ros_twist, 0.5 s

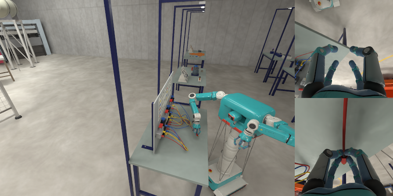R 374 -209 48, 6 24 -97, -54 82 17, 13, tips 0 -9 122, 10 0 122, 0 17 122, -16 0 123. L 378 267 319, 20 -5 -98, -54 83 -15, 44, tips 0 28 123, 29 0 123, 0 -29 123, -29 0 123. Base. Camera 1360 758 1230, -32 -81 -48, -92 38 -2

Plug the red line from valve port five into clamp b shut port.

right_twist: {linear: {x: 0.025, y: -0.017, z: 0.036}, angular: {x: 0.00, y: 0.00, z: -0.36}}
right_gripper: {position: 0.000}
right_thumb: {thumb_x: 0.000, thumb_y: 0.000, thumb_z: 0.000}
right_index: {index_x: 0.000, index_y: 0.000, index_z: 0.000}
right_middle: {middle_x: 0.000, middle_y: 0.000, middle_z: 0.000}
right_ring: {ring_x: 0.000, ring_y: 0.000, ring_z: 0.000}
left_twist: {linear: {x: 0.000, y: 0.000, z: 0.000}, angular: {x: 0.00, y: 0.00, z: 0.00}}
left_gripper: {position: 0.044}
left_thumb: {thumb_x: 0.000, thumb_y: 0.000, thumb_z: 0.000}
left_index: {index_x: 0.000, index_y: 0.000, index_z: 0.000}
left_middle: {middle_x: 0.000, middle_y: 0.000, middle_z: 0.000}
left_ring: {ring_x: 0.000, ring_y: 0.000, ring_z: 0.000}
cmd_vel: {linear: {x: 0.000, y: 0.000}, angular: {z: 0.000}}
